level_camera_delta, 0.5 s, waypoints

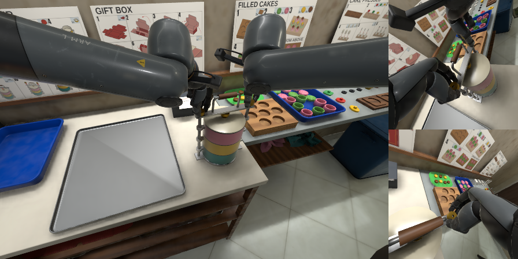R 174 289 438, 0 100 0, 54 0 84, 19, tips 17 29 123, 25 63 124, 6 65 124, -14 42 57. L 19 289 386, -1 100 1, -45 0 -89, 19, tips 17 -29 123, 25 -63 125, 6 -65 125, -13 -42 57. Base. Head -7 43. Camera 511, 0 69 73, 100 0 0

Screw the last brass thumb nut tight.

R501500499499510499485t501515496i500494499m500493497r500500500 L501499500500504500485t499492498i500504499m500504499r500500500 B500500500
